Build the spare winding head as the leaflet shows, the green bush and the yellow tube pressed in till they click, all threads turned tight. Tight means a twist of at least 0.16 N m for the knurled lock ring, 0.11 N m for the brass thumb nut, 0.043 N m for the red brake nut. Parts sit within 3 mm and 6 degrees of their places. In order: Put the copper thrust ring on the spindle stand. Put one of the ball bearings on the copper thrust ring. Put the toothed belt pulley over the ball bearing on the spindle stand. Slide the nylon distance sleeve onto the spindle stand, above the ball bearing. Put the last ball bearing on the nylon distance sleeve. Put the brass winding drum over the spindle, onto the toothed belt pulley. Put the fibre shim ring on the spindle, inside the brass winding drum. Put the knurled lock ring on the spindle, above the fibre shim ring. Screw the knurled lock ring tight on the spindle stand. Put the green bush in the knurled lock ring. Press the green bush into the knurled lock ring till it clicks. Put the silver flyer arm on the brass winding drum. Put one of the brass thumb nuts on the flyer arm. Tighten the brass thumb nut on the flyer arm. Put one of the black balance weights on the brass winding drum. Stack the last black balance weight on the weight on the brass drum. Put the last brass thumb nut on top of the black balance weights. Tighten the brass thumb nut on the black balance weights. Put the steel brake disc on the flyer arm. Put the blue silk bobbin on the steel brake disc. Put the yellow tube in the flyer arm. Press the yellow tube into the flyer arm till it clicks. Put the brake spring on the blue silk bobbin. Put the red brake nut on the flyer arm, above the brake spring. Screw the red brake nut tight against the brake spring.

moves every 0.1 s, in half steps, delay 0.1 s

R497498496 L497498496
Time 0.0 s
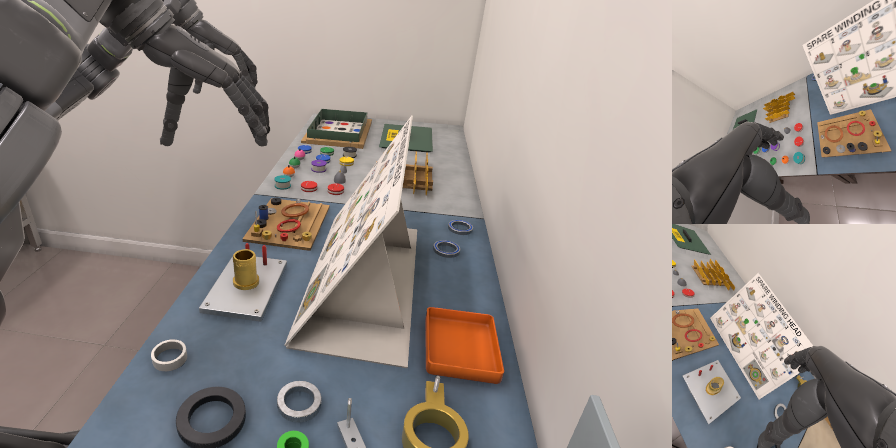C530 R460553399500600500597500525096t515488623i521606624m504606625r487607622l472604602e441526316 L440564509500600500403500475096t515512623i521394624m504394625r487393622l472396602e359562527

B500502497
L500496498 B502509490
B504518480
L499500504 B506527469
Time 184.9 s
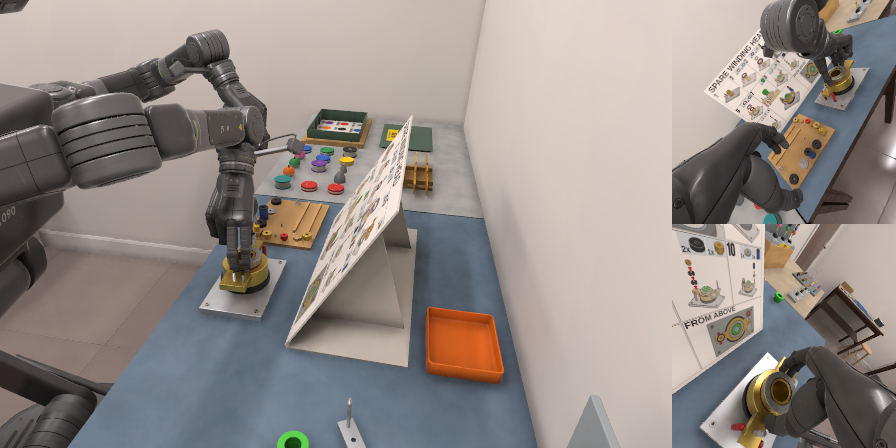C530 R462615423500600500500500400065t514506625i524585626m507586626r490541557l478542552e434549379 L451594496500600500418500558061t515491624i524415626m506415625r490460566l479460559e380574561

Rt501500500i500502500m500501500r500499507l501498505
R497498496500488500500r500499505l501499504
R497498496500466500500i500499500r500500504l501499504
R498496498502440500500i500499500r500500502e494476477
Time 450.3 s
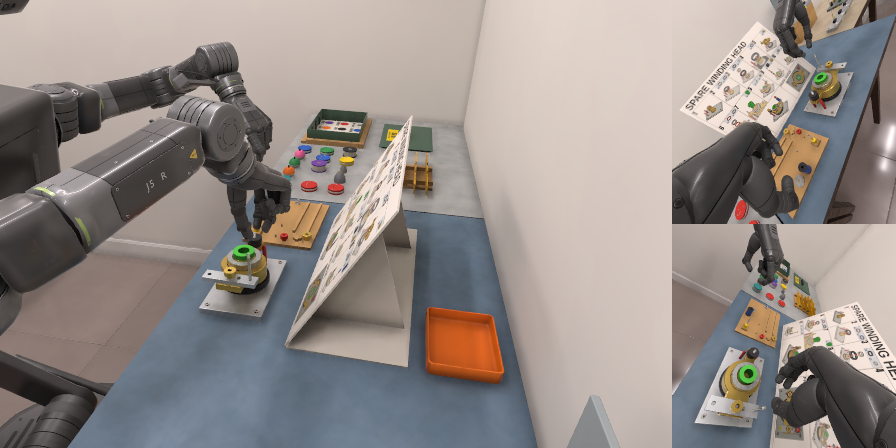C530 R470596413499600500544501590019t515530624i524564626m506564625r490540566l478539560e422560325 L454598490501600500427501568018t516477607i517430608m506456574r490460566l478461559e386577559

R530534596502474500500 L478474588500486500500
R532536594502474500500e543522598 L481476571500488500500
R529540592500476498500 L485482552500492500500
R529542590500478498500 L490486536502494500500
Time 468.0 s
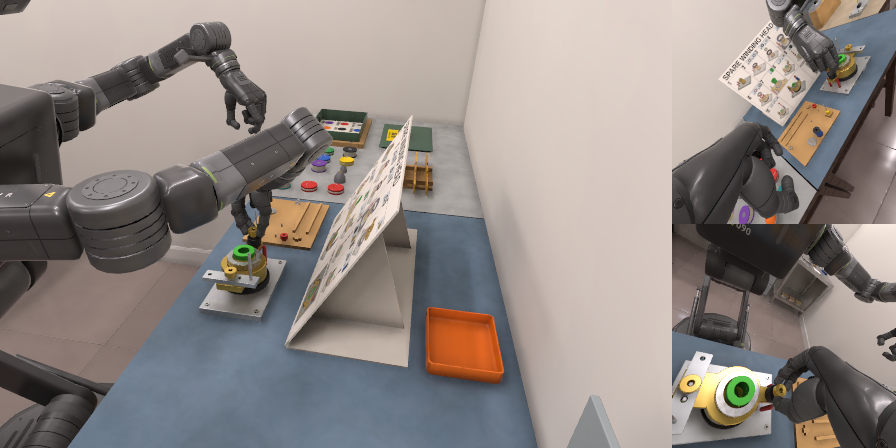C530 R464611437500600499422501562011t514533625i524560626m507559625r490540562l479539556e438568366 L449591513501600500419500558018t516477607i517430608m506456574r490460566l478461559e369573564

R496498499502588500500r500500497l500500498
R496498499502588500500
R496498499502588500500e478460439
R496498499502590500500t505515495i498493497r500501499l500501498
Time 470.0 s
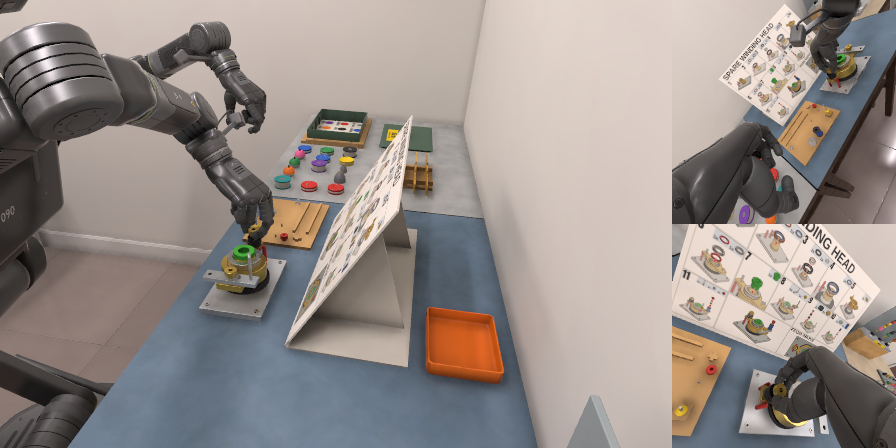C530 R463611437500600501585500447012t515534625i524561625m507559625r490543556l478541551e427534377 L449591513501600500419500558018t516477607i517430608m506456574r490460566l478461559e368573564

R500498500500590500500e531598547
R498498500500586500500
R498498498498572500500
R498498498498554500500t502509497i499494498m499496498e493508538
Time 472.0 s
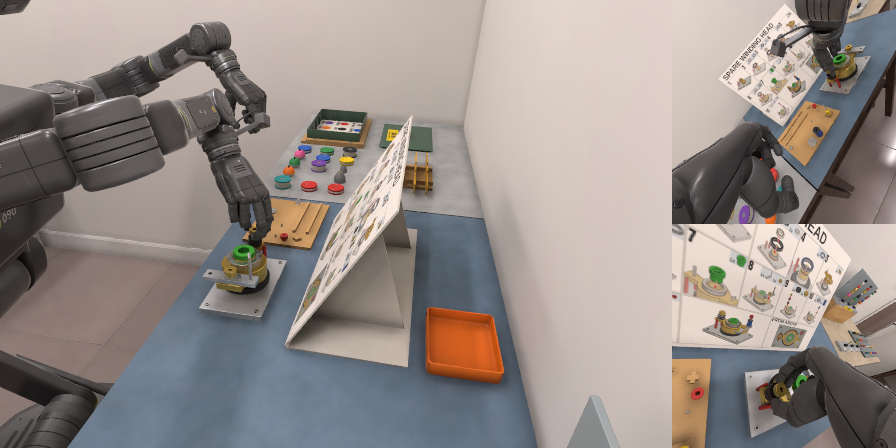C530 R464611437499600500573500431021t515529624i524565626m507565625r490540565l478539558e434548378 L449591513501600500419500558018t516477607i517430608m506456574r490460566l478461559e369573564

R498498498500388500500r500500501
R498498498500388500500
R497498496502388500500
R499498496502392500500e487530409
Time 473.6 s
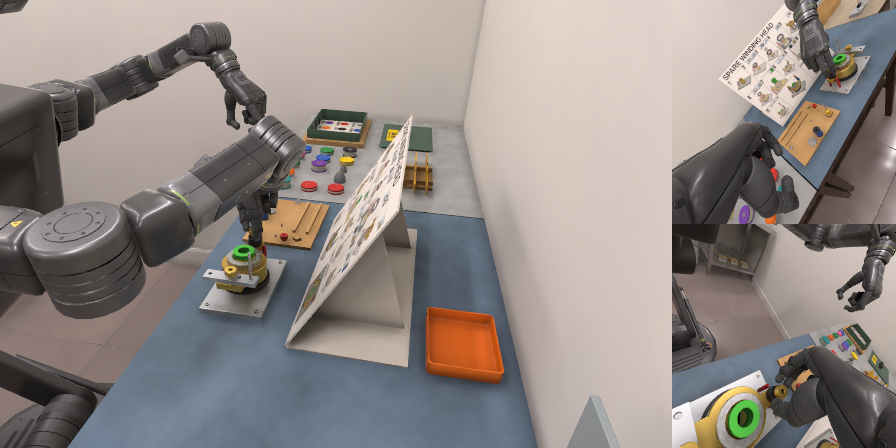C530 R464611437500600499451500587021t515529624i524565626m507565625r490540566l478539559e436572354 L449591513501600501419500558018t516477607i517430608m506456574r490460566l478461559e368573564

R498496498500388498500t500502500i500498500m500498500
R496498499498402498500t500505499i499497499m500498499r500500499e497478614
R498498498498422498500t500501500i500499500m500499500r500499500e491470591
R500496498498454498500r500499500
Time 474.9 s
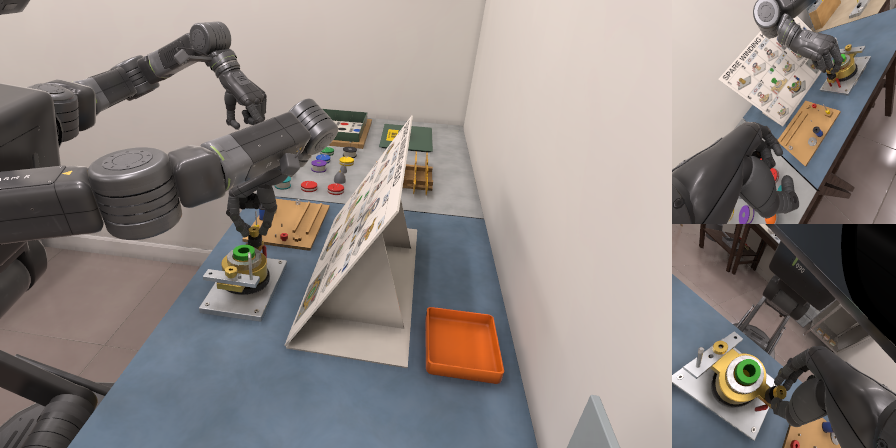C530 R464611437500600500400500509015t515530624i524559626m507560625r490540566l478539559e437567384 L449591513501600500419500558018t516477607i517430608m506456574r490460566l478461559e368573564

R498498498500510500500t500504499i499497499m500497499
R500498498500530500500t501510497i498496497m499496497r500501498l501501498
R499500496500552500500t501512496i498496497m499495497r500500497
R497498496500572500500t501509498m500496498r500500497l501500497e506502422
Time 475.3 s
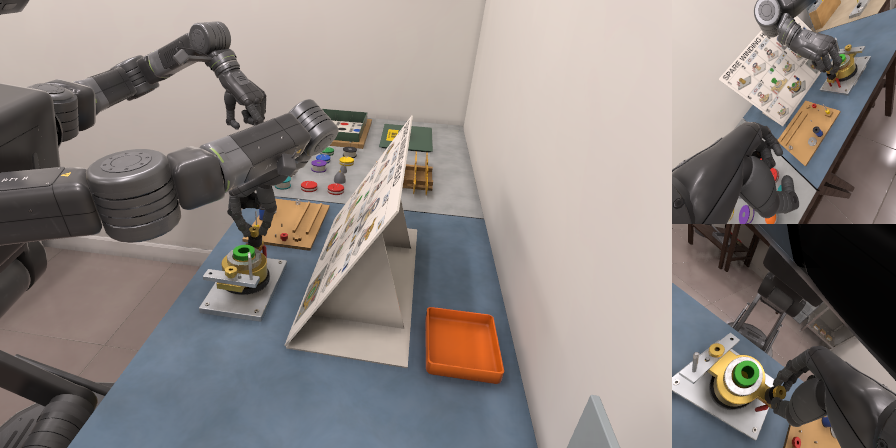C530 R464611437500600500402500518013t515531624i524557626m506560625r490540565l479539559e437568381 L449591513501600500419500558018t516477607i517430608m506456574r490460566l478461559e369573564

R497496496500584500500r500500497l500500498
R497496496502588500500m500495498r500500497l500500498
R497498496502588500500t502510497i499494498m499494498r500500497l500500498e490496404
R497498496502588500500t502511496m499493497r500500497l500501498
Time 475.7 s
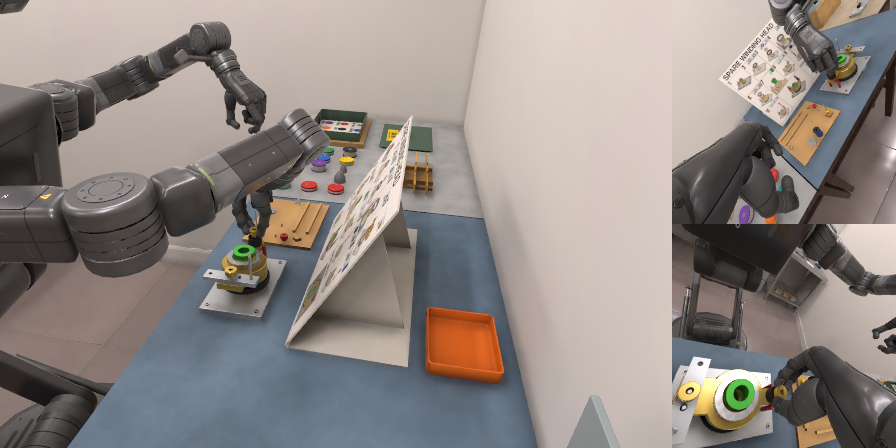C530 R464611437500600499426500567012t514532624i524557625m507560625r490540561l479540555e437569364 L449591513501600500419500558018t516477607i517430608m506456574r490460566l478461559e368573564

R497498496500588500500l500501498
R497498496500590500500t503511497r500501497l500501498e479466431
R497496496500590500500l500501498
R497496496502588498500
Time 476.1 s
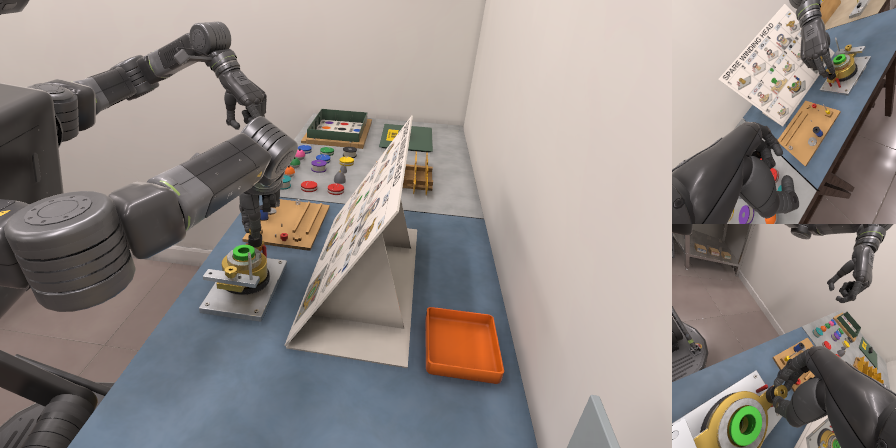C530 R464611437500600499480501598011t514532623i524557625m506560625r490541558l479541553e434565347 L449591513501600500419500558018t516477607i517430608m506456574r490460566l478461559e368573564

R497496496502586498500r499501499l500501499e474416482
R497498496500580500500
R497498496500576500500e475406521
R498498498500574498500t503510497r500502499
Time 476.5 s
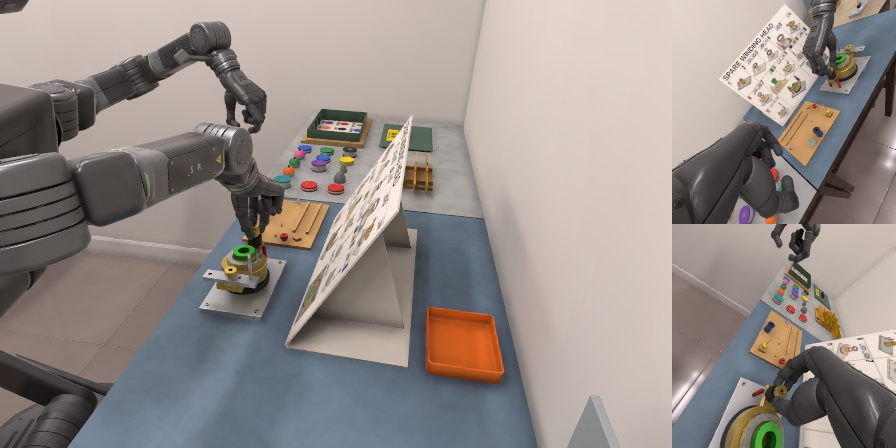C530 R464611437500600500539500592011t514533624i524557625m506560625r490542556l478542551e428549342 L449591513501600500419500558018t516477607i517430608m506456574r490460566l478461559e368573564

R497498496498574498500e489444539
R497498496498578498500
R497498496500584498500
R498498498500588498500e499466573
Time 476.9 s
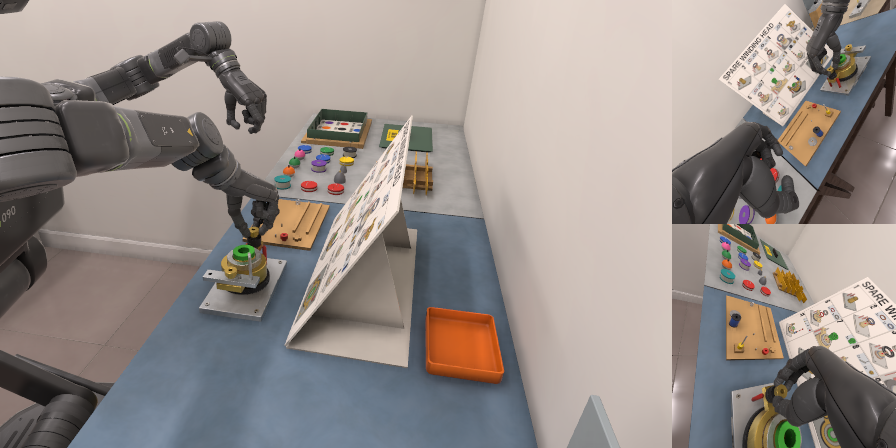C530 R464611437499600500580501559011t514533624i524558625m506560625r490543556l478542551e426537349 L449591513501600500419500558018t516477607i517430608m506456574r490460566l478461559e368573564

R498498498498590500500
R498498498498590500500e499476592
R498498498498590498500
R498498498498588498500i498492497
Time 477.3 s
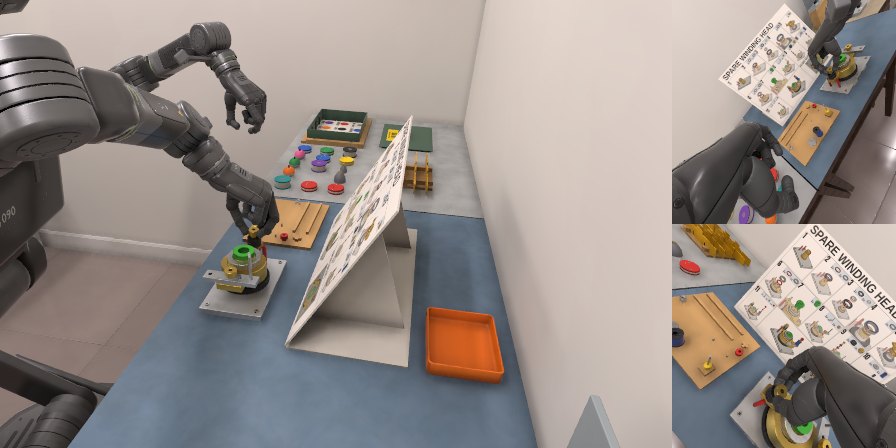C530 R464611437499600501600501501011t514533623i524558625m506560625r490543556l478542551e426532364 L449591513501600500419500558018t516477607i517430608m506456574r490460566l478461559e368573564

R498498498498588500500
R498498498498590500500e522550565
R498498498498590500500e536584552
R498498498498590500500e537600546 Le500500500
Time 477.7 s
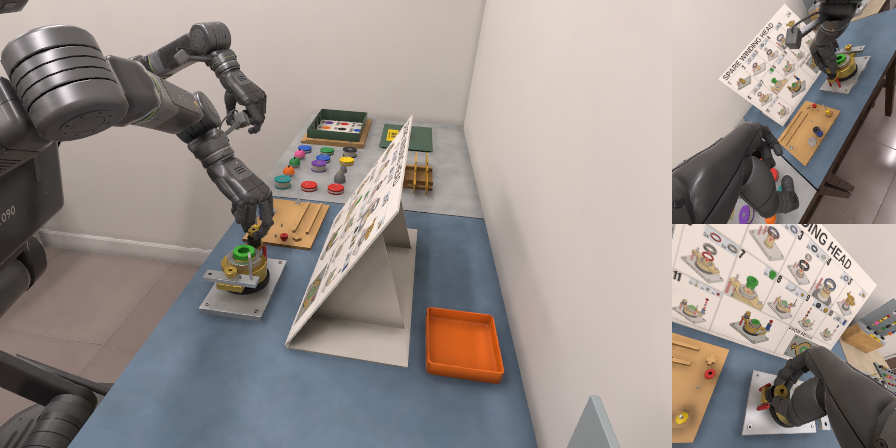C530 R464611437500600501581500442011t514533623i524558625m506560625r490543556l478542551e428535378 L449591513501600500419500558018t516477607i517430608m506456574r490460566l478461559e369573564

R498498498498588500500e525590546
R496498499498580500500
R496498499498566502500i498493498e498526545
R496498499498544502500t501504499i499497499m500497499
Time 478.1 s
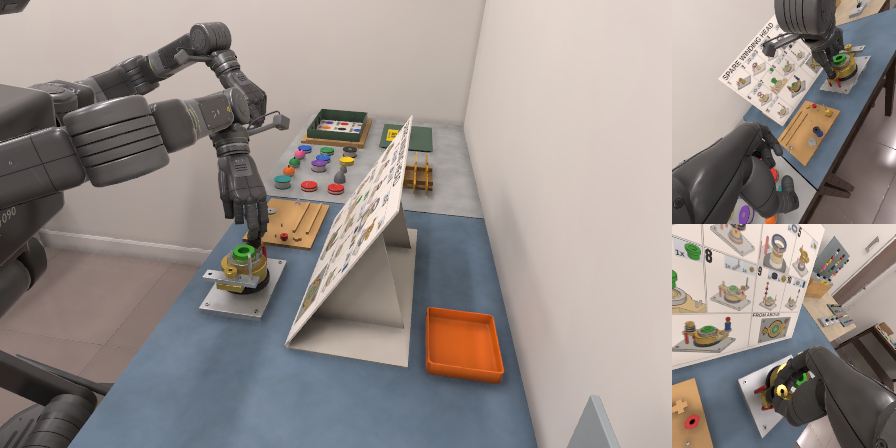C530 R464611437500600501533500406011t514533623i524557625m506560625r490543556l478542551e433552387 L449591513501600500419500558018t516477607i517430608m506456574r490460566l478461559e368573564

R496496499500520500500t499500500i500499500m500501500
R496498499500506500500t500499500i500501500
Rt500498500m500501500
Rt500498500i500502500m500502500
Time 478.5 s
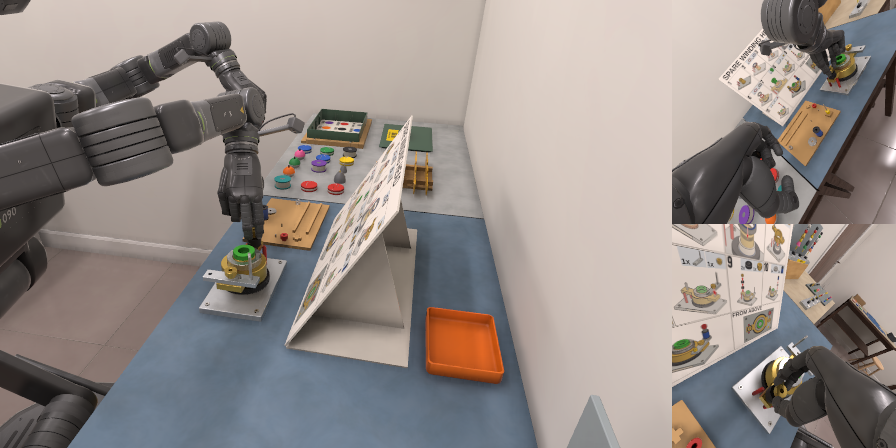C530 R464611437500600500513500401014t514532624i525559626m506561625r490543556l478542551e433553390 L449591513501600500419500558018t516477607i517430608m506456574r490460566l478461559e369573564

Rt500498500i500502499m500502500
Rt500499500
Rt500501500
Rt500501500i499500500
R500498498500494500500
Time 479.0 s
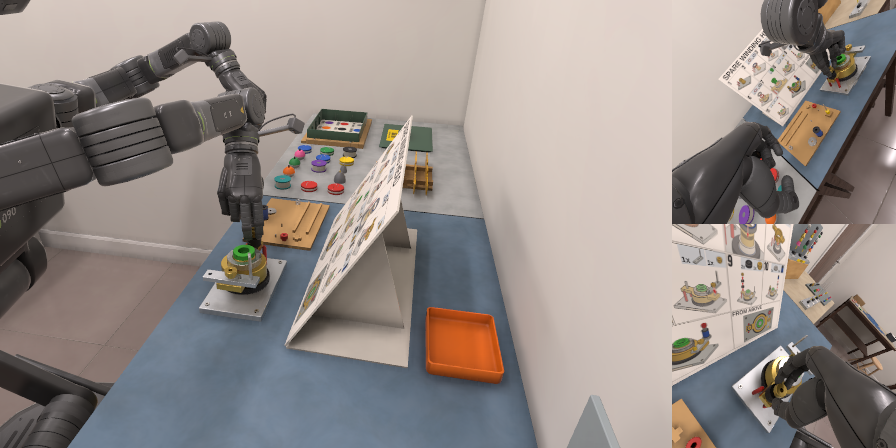C530 R464611437500600500513500401018t514530624i525562625m506563625r490543556l478542551e433553390 L449591513501600500419500558018t516477607i517430608m506456574r490460566l478461559e369573564

R498498498500472500500i500499500
R497498496500444500500e506496466
R497496496500416500500
R498496498502398500500e502472435
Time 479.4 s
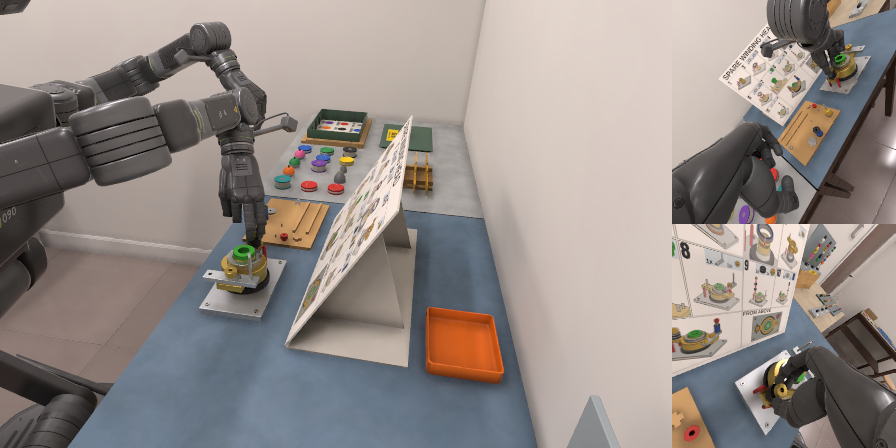C530 R464611437499600500533500405017t514530624i524562625m506563625r490543556l478542551e433552387 L449591513501600500419500558018t516477607i517430608m506456574r490460566l478461559e369573564

R498496498502390498500e496462425
R497498496500386498500
R497498496500386500500t500499500i500503500m500501500r500499502l500499501
R497498496500388500500l500500503
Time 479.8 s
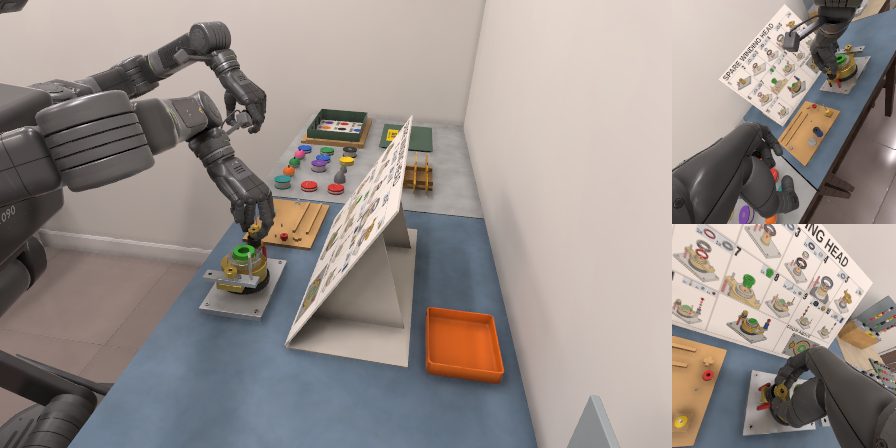C530 R464611437500600500589500454017t514530624i524561625m506563625r490543556l478542551e433547371 L449591513501600500419500558018t516477607i517430608m506456574r490460566l478461559e368573564

R497498496500388500500
R498498498500390500500r500497504l501498504
R500496498502396500500i499501500r500497504l500499503
R500496498502402502500t501499501m501501500r500499506l501498504e488530435
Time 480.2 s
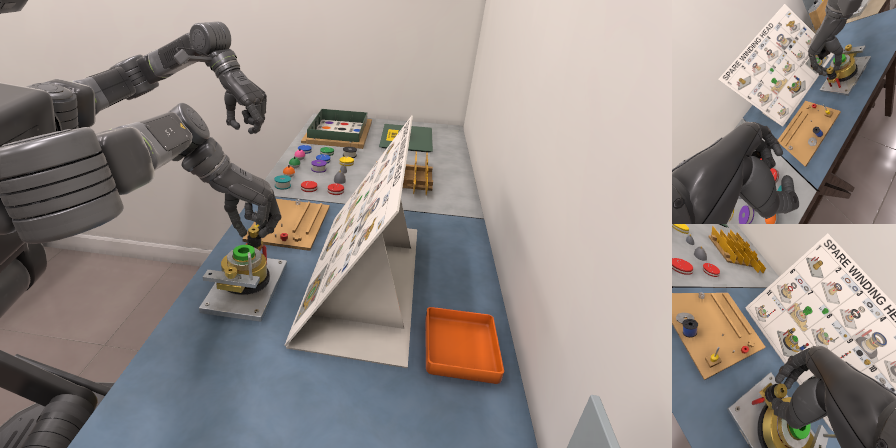C530 R463611437500600499595500531020t514530624i524564625m506564625r490541559l478541554e432551351 L449591513501600500419500558018t516477607i517430608m506456574r490460566l478461559e368573564

R501498496500408502500r500500504
R502498498500414500500r500501503l501499503
R502498498502416500500r500500502
R500498498502416500500e509542502
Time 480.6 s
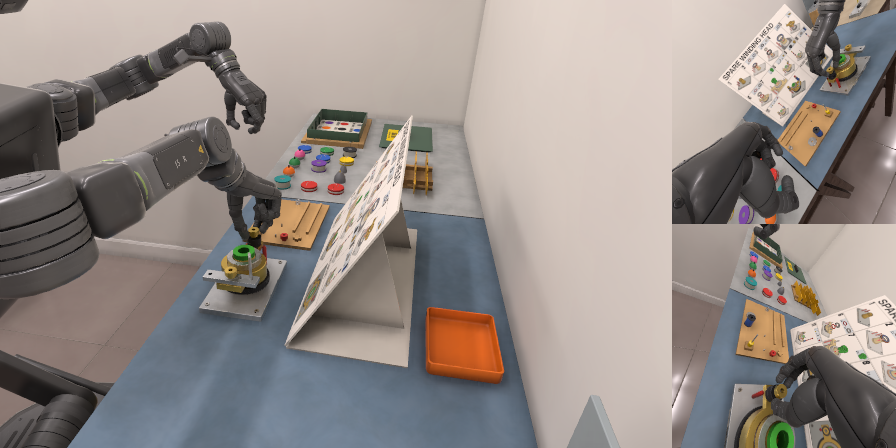C530 R463611437500600499555501583022t515529625i523565625m507565625r490540565l479539559e430557341 L449591513501600500419500558018t516477607i517430608m506456574r490460566l478461559e368573564

R499498496500416500500
R500498498500412500500
R498500498500400500500e523544559
R498498498500390500500
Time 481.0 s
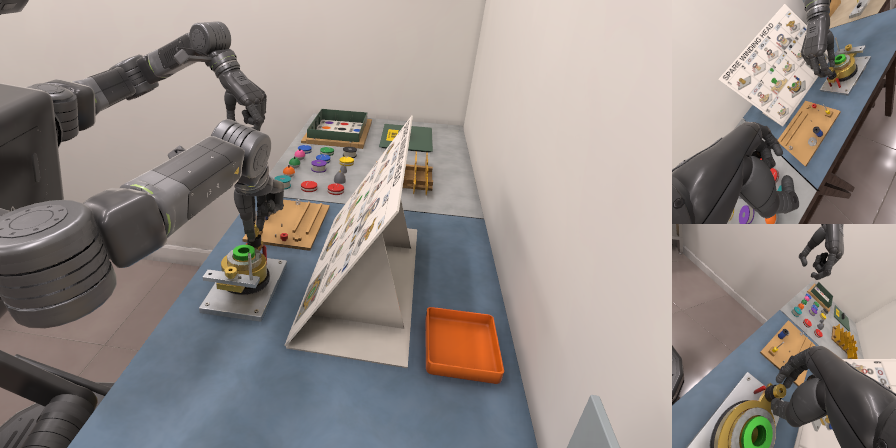C530 R464611437500600499499501600022t515529625i523565625m507565625r490540566l479539560e433567344 L449591513501600500419500558018t516477607i517430608m506456574r490460566l478461559e368573564

R498498500500386500500
R498498500500386500500e518504617
R498498498500386500500
R498498498500394498500t500502499e500480622
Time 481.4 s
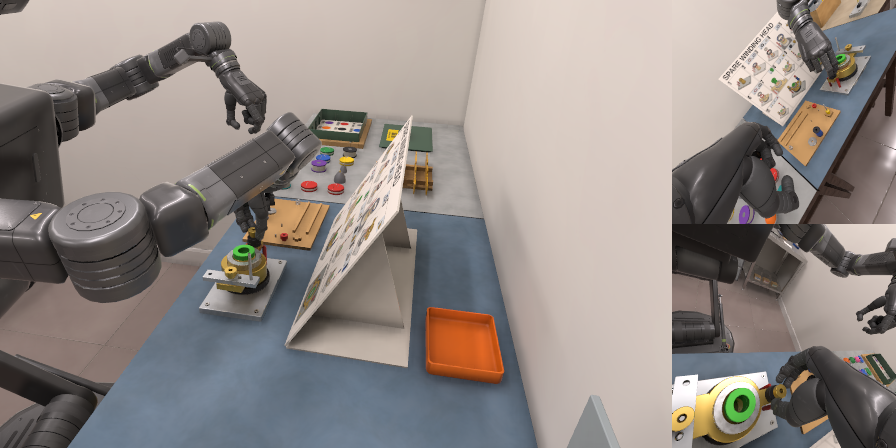C530 R464611437500600500429500570022t515529625i523565625m507565625r490540566l479539560e437572363 L449591513501600501419500558018t516477607i517430608m506456574r490460566l478461559e368573564

R498498498500408498500t500506498i500498499m500498499l500500499e493472607
R499496496498434498500t500501500i500501500m499500500l501500500
R499498496498466498500t500504499i500499500m500498499l500500499
Rt501509498i500497500m500496499r500500497l500500498
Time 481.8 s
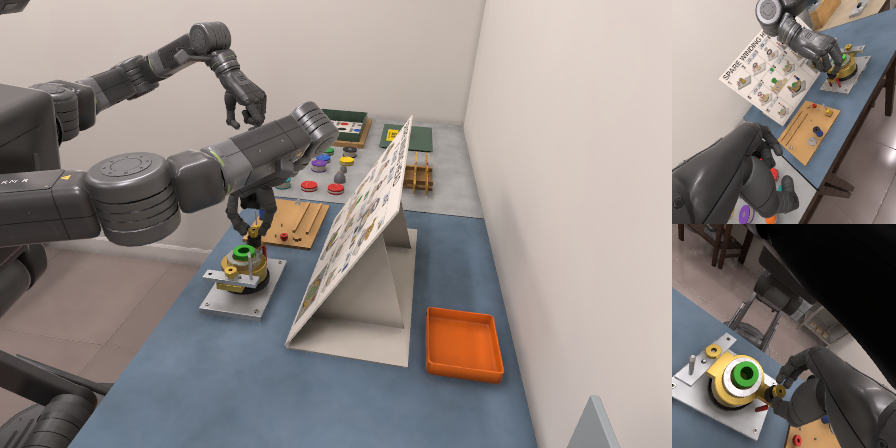C530 R464611437499600501401499514019t515531624i523564625m506564625r490540566l479539559e437568382 L449591513501600500419500558018t516477607i517430608m506456574r490460566l478461559e368573564

Rt501512497i499495499m500495499l500500497
Rm500496499r500500497
R496496499t500497501i500502501m500502501r500500503l500500502
Rt501502500i500499500m499500500r500501502l500500502
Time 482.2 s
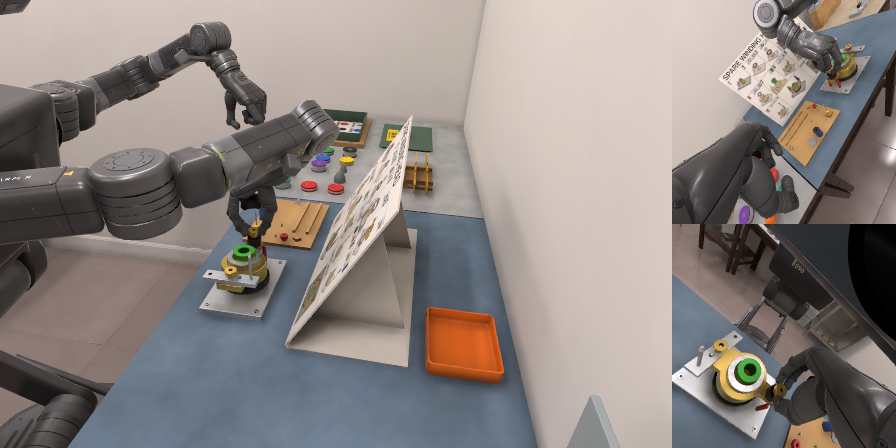C530 R464611437500600500400500509013t515534623i523562625m506561624r490540563l479539557e437568384 L449591513501600500419500558018t516477607i517430608m506456574r490460566l478461559e369573564

Rt501508498i500496499m500497499r500501499l500501499
R495498497t501512496i500495498m500496498r500500497l501500497
R495498497500504500500r500500497l501501497
R495498497500518500500t501512496i500495499m500496499r500500497l501501498
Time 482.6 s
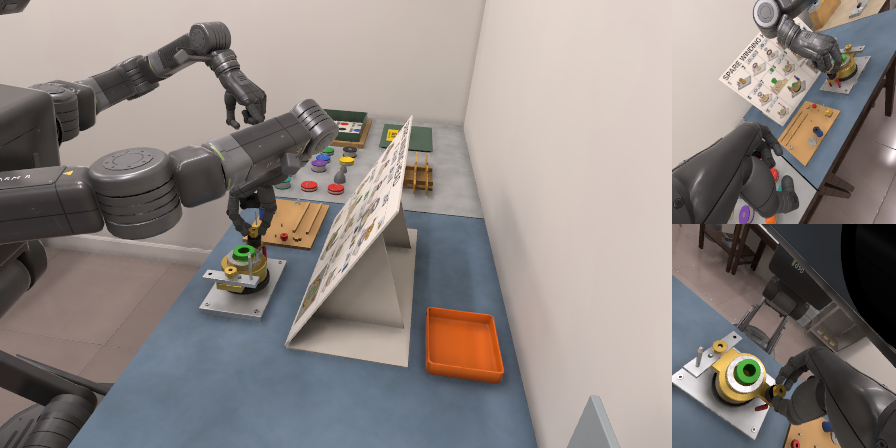C530 R464611437500600500400500509013t515533624i523562625m506560624r490540563l479540557e437567384 L449591513501600500419500558018t516477607i517430608m506456574r490460566l478461559e368573564

R496498499500538500500t502512497m500497500r500500497l500500498
R495498497502562500500r500500497l500500498e508502435
R497498496502580500500r500501497l500500498
R497498496500586500500i499497499l500501498
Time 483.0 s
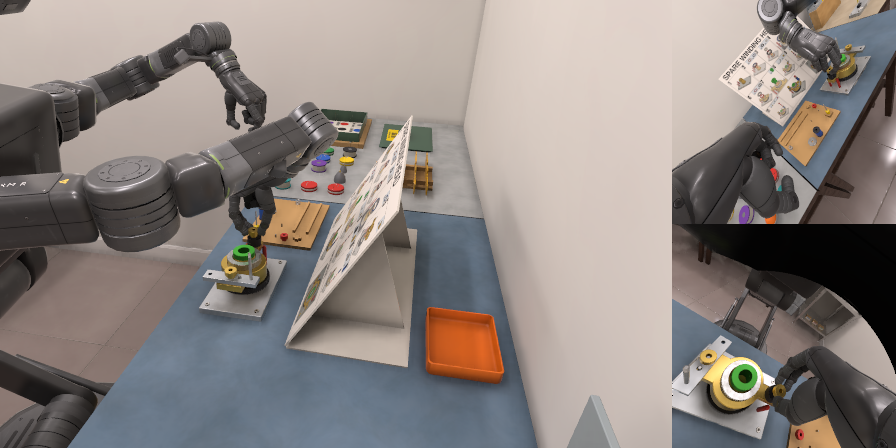C530 R464611437500600500406500533012t514533624i524560625m506559624r491540559l479540554e438568376 L449591513501600500419500558018t516477607i517430608m506456574r490460566l478461559e368573564

R495498497500590500500t503512496m500497498r499501498l500501498e494500403
R495498497502590500500
R495498497502592500500e483484410
R496498499502590500500t504511497i499496499r500502499l500501499
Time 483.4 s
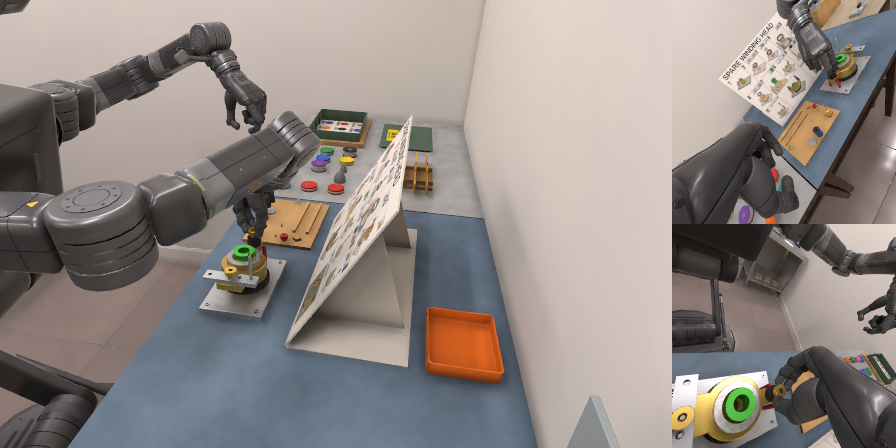C530 R464611437501600499442501582012t514534624i524561625m506560624r490541557l478541551e436568357 L449591513501600500419500558018t516477607i517430608m506456574r490460566l478461559e368573564

R496498499502590500500e478462437
R496498499502590500500
R496498499502590500500e476432468
R494498499502584500500e474408491
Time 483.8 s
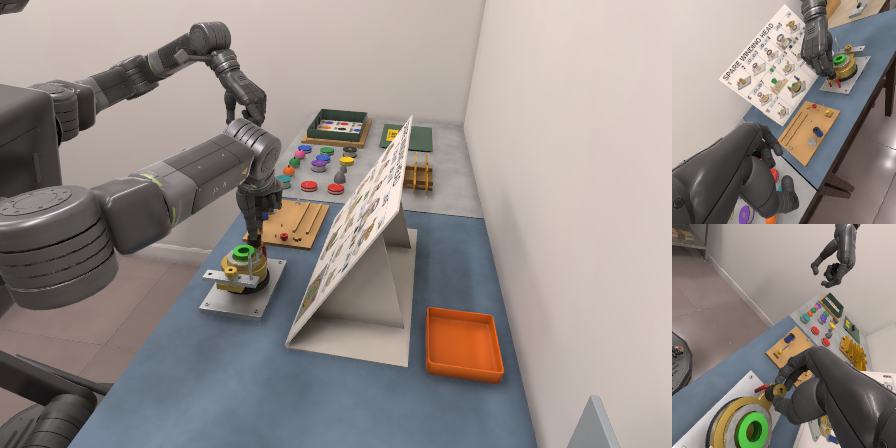C530 R464611437500600499502501600012t515534624i524561625m506560624r490543556l478542551e432560343 L449591513501600500419500558018t516477607i517430608m506456574r490460566l478461559e368573564

R494498499502580500500
R496498501502576500500
R496498501502576500500e485438531
R496498501502574500500
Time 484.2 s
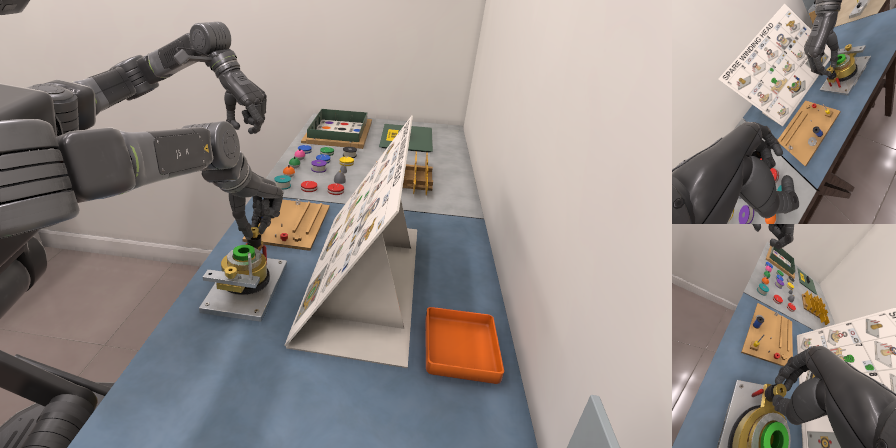C530 R464611437500600499556501583012t515534624i524561625m506560624r490543556l478542551e427543344 L449591513501600500419500558018t516477607i517430608m506456574r490460566l478461559e368573564

R496498501500580500500
R496498501500586500500
R496498501500590498500e500470577
R496498501500590498500
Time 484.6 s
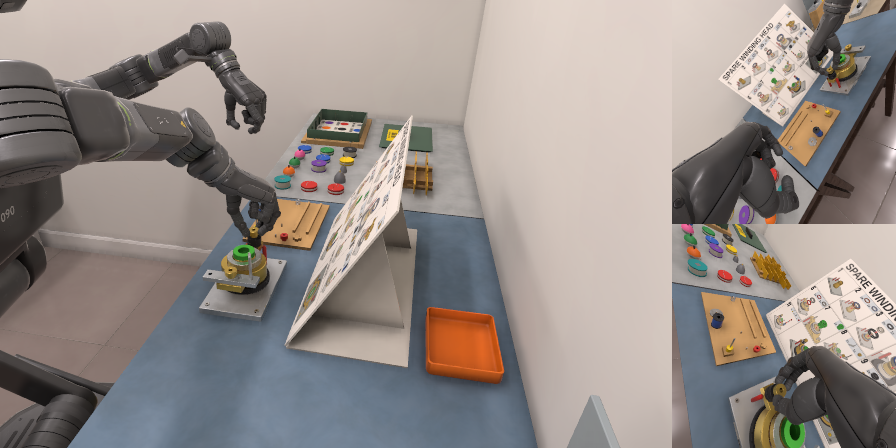C530 R463611437499600500591501541012t515534624i524562625m506560624r490543556l478542551e426535353 L449591513501600500419500558018t516477607i517430608m506456574r490460566l478461559e368573564

R498498500500590500500e498480590
R498498500500590500500
R498498500500588498500t504510497i499494498
R498498500500590498500e514530573
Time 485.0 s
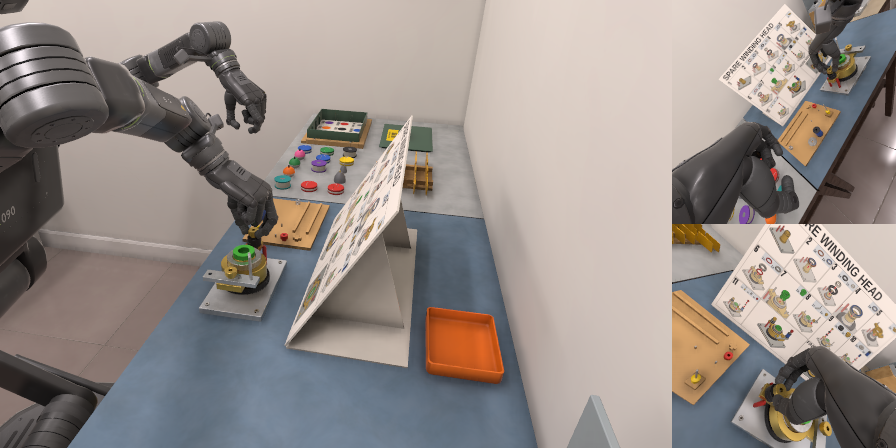C530 R463611437499600500598501479012t515534624i524562625m506560624r490543556l478542551e426531370 L449591513501600500419500558018t516477607i517430608m506456574r490460566l478461559e368573564

R500498500500590500500e529566560
R500498500500590500500e537590544
R500500500500590500500e533600547
R500498498500586500500e521582547
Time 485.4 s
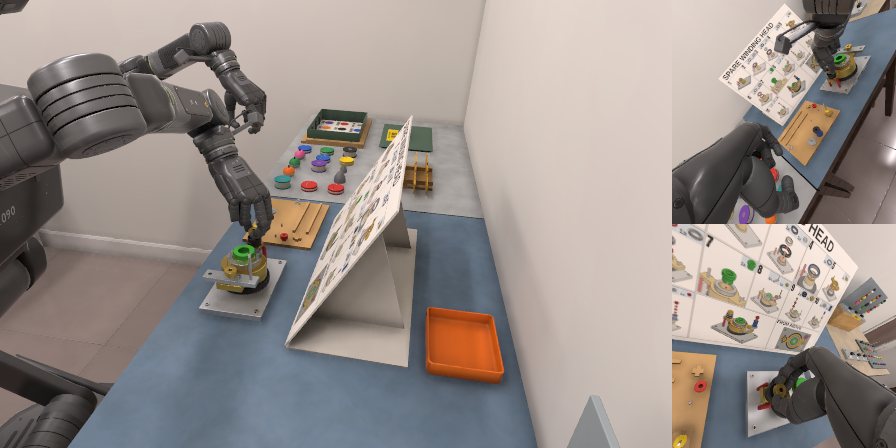C530 R463611437500600500567500425012t516534624i524562625m506560624r490543556l478542551e431542381 L449591513501600501419500558018t516477607i517430608m506456574r490460566l478461559e369573564

R498498498500576500500
R497498496500560500500t502508498i499495499e495512540
R497498496500536500500t500503500i500498500m500499500
Rt499500500i500501500m500501500
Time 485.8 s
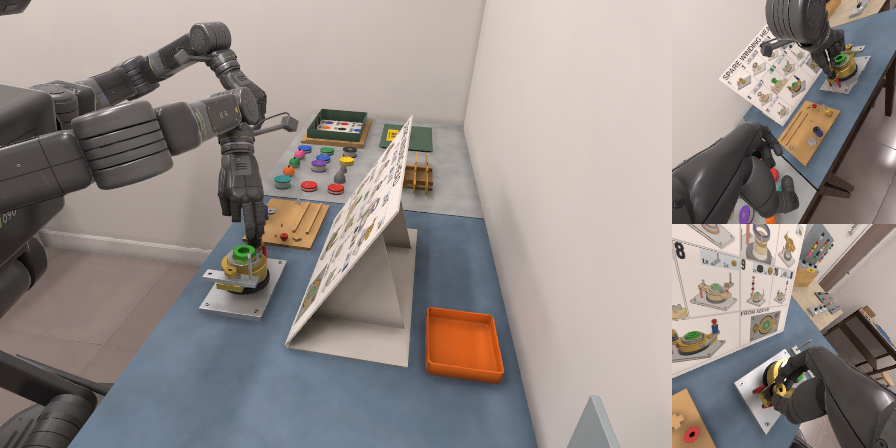C530 R463611437499600500520500402012t516534624i524562625m506560624r490543556l478542551e433553389 L449591513501600500419500558018t516477607i517430608m506456574r490460566l478461559e369573564

Rt500499500m500502500
R500500498500500500500t500498500i500502500m500503500
Rt500499499i500502500m500502500
Ri500501500
